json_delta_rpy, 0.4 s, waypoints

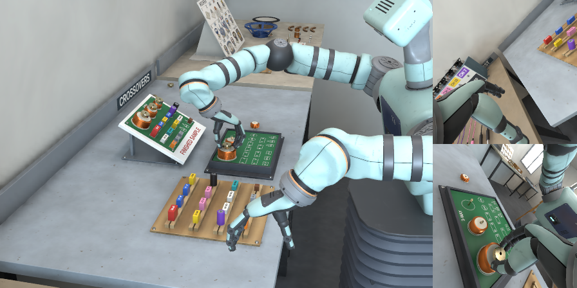R 542 -124 912, 0 1 -100, -97 -26 0, 29, tips 13 18 105, 18 60 105, 4 60 105. L 475 471 994, 0 0 -100, -100 1 0, 81, tips 13 10 103, 18 -89 104, 3 -90 105. Base. Camera 530 1262 1538, 3 -91 -41, -100 -4 1

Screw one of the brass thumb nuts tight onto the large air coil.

{"right": {"position": {"x": 0.1, "y": -2.4, "z": 0.0}, "rotation": {"roll": -0.1, "pitch": -0.1, "yaw": 51.3}, "thumb": {"thumb_x": 0.0, "thumb_y": 0.4, "thumb_z": 0.0}, "index": {"index_x": 0.0, "index_y": 0.2, "index_z": 0.0}, "middle": {"middle_x": 0.0, "middle_y": -0.5, "middle_z": -0.1}}, "left": {"position": {"x": -0.1, "y": -0.2, "z": 0.2}}, "base": {"forward": 0.1, "left": -0.1, "turn_left": 0.0}}
